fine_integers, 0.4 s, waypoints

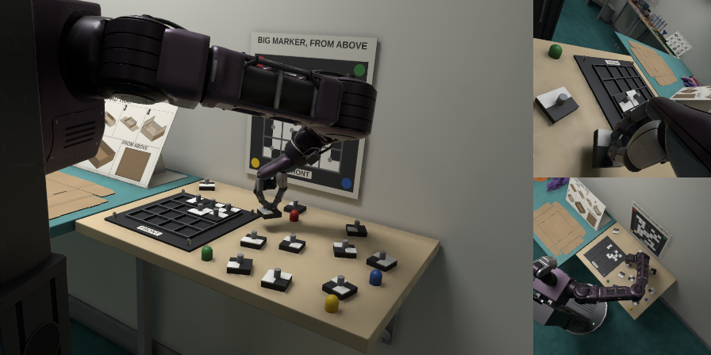R 458 -268 61, 3 0 -100, -10 100 -1, 6, tips 13 30 104, 20 48 105, 5 48 105, -8 34 52, -17 33 47. Base. Camera -483 -465 404, 94 21 -28, 23 -97 6
45790,-26761,6073,-1494,31118,-85,559,1307,2978,10411,2028,4775,10515,497,4820,10527,-827,3390,5196,-1743,3280,4722,0,0,0

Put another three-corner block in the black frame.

40683,-19407,8223,-5449,30017,-10,0,1306,3475,10311,1994,4548,10437,493,4606,10441,-831,3462,5094,-1769,3353,4560,11,-6,4
